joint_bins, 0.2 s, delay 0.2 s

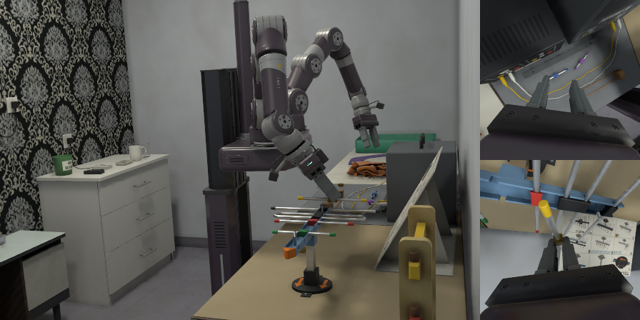R joints 75 27 20 110 -117 -41 31, 281 -497 214, 57 14 -81, -31 95 -6, 15. L joints 54 35 6 110 36 43 54, 340 422 211, 25 -34 -91, -67 -73 9, 40. Torso joints 746. Base. Camera 437 -1891 535, -27 95 -16, 96 26 -6

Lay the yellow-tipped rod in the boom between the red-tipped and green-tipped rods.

141 136 130 119 144 126 127 0 128 128 128 128 128 128 128 108 128 128 128 128
